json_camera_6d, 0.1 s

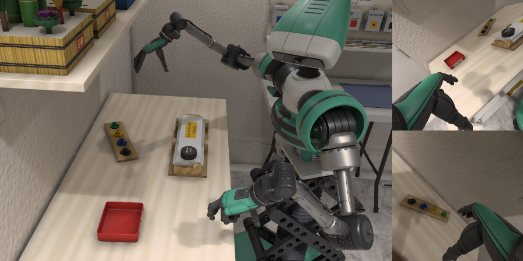R -181 -249 1563, -5 87 50, -99 4 -17, 96, tips 15 -12 123, 21 106 124, 4 106 125, -13 107 122, -28 104 102. L 103 234 1019, 0 77 64, 97 16 -20, 96, tips 15 12 123, 24 -105 124, 6 -106 125, -10 -40 67, -22 -39 60. Base. Camera 864, 4 -86 -51
{"right": {"position": [-0.181, -0.249, 1.563], "rotation": [0.163, 0.498, -0.851, -0.985, 0.036, -0.168], "gripper": 0.096, "thumb": [0.015, -0.012, 0.123], "index": [0.021, 0.106, 0.124], "middle": [0.004, 0.106, 0.125], "ring": [-0.013, 0.107, 0.122], "little": [-0.028, 0.104, 0.102]}, "left": {"position": [0.103, 0.234, 1.019], "rotation": [0.256, -0.623, 0.739, 0.967, 0.161, -0.199], "gripper": 0.096, "thumb": [0.015, 0.012, 0.123], "index": [0.024, -0.105, 0.124], "middle": [0.006, -0.106, 0.125], "ring": [-0.010, -0.040, 0.067], "little": [-0.022, -0.039, 0.060]}, "base": [0.000, 0.000, 0.000]}

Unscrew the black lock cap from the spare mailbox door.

{"right": {"position": [-0.181, -0.249, 1.563], "rotation": [0.163, 0.498, -0.852, -0.985, 0.037, -0.167], "gripper": 0.096, "thumb": [0.015, -0.012, 0.123], "index": [0.021, 0.106, 0.124], "middle": [0.004, 0.106, 0.125], "ring": [-0.013, 0.107, 0.122], "little": [-0.028, 0.104, 0.102]}, "left": {"position": [0.074, 0.227, 1.061], "rotation": [0.494, -0.611, 0.618, 0.869, 0.333, -0.365], "gripper": 0.096, "thumb": [0.015, 0.012, 0.123], "index": [0.023, -0.106, 0.124], "middle": [0.006, -0.106, 0.125], "ring": [-0.010, -0.040, 0.066], "little": [-0.021, -0.039, 0.060]}, "base": [0.000, 0.000, 0.000]}
